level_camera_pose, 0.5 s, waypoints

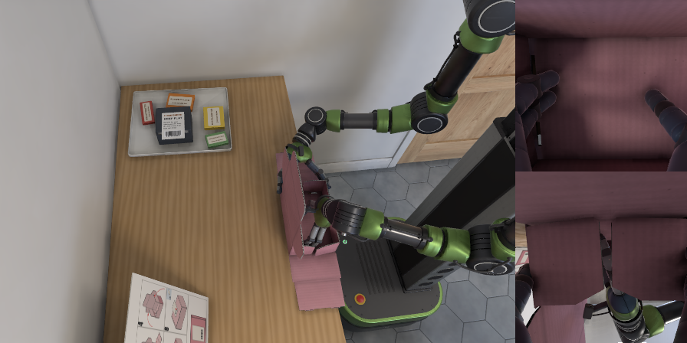R 188 1077 604, 9 40 -91, 99 4 12, 126, tips 0 -74 143, 12 85 141, -12 86 140. L 196 1102 479, -34 94 -4, 0 4 100, 89, tips 0 54 145, 12 -50 147, -12 -54 146. Base. Camera 1123, 4 85 53, 100 -4 0
R547769401509540409599504512126t500500500i500500500m500500500 L549775370466594496500504600089t500500500i500500500m500500500 B500500500

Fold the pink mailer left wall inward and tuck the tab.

R546770401t500522506i500486506m500485507 L550763372464593498499502600049t500478500i500516500m500523500
